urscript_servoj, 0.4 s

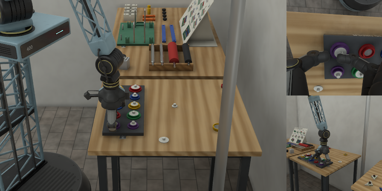R joints 26 45 16 121 -24 20 -108, 582 -98 35, -2 7 -100, -43 90 7, 14, tips 0 -22 158, 30 124 157, 0 15 154, -30 123 159. Torso joints 618. Camera 1299 -1281 934, -39 78 -49, 90 44 0
servoj([0.4547, 0.7798, 0.2790, 2.1057, -0.4104, 0.3447, -1.8779])
rq_move(231)
set_thumb([0.000, -0.022, 0.158])
set_index([0.030, 0.124, 0.157])
set_middle([0.000, 0.015, 0.154])
set_ring([-0.030, 0.123, 0.159])
set_torso([0.618])

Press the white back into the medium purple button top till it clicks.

servoj([0.4536, 0.7513, 0.3086, 2.0601, -0.3924, 0.4209, -1.8747])
rq_move(206)
set_thumb([0.000, -0.022, 0.157])
set_index([0.030, 0.125, 0.157])
set_middle([0.000, 0.031, 0.171])
set_ring([-0.030, 0.125, 0.157])
